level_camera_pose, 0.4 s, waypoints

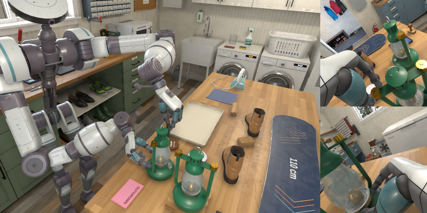R -14 718 734, 82 49 -30, -34 0 -94, 32, tips 28 22 153, 26 94 155, 9 54 91. L 64 543 781, 0 100 1, -87 0 49, 0, tips 6 -44 153, 39 -71 155, 9 -55 87. Base. Camera 772, 2 50 86, 100 -4 0
R497680433582549470466500406032t500500500i500500500m500500500 L516636445500600501413500549000t500500500i500500500m500500500 B500500500

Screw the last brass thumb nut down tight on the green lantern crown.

R497683433581551471465501406033t493500500i496500500 L517636445500600501413499549012t511510500i489491500m500500499
